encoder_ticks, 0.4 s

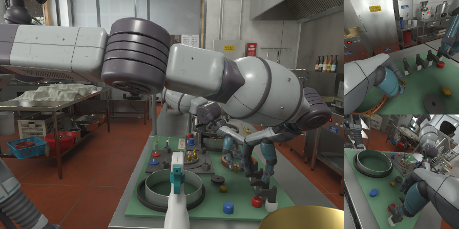R joints 112 26 -113 46 -36 79 76, 854 -187 129, -1 2 -100, -38 92 2, 45, tips 21 25 154, 30 91 155, 6 91 155. L joints 101 32 -102 78 74 -28 51, 866 20 50, -9 -40 -91, -98 22 0, 2, tips 22 -42 153, 24 -73 156, 9 -55 81. Torso joints 483. Camera 530 -849 466, 8 97 -22, 100 -9 1
3319,2340,768,2571,1643,2952,2913,45,21,25,154,30,91,155,6,91,155,3200,2413,885,2934,2889,1732,2625,2,22,-42,153,24,-73,156,9,-55,81,483

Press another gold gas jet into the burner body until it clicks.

3318,2340,768,2571,1644,2952,2913,45,21,25,154,30,91,155,6,91,155,3198,2415,885,2937,2881,1733,2630,0,23,-47,152,25,-68,154,9,-54,83,483
